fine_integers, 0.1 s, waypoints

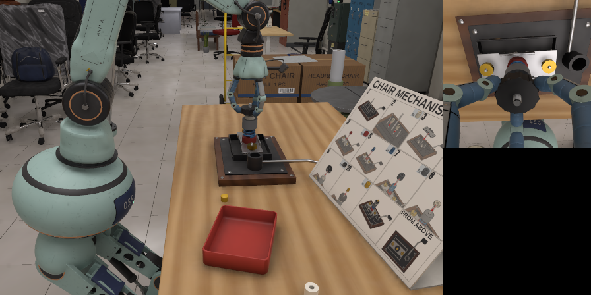R 381 120 993, 0 1 -100, -36 -93 -1, 45, tips 0 -31 146, 26 17 146, -26 14 146. Base. Camera 454 -907 1304, -14 91 -39, 99 15 0
38120,11971,99250,-30814,5783,98,4547,0,-3085,14597,2641,1714,14631,-2616,1442,14564,0,0,0

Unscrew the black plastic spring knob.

38133,11984,99371,-30840,-5680,121,3102,0,-1427,14033,568,116,13636,-676,467,13718,-19,-9,1
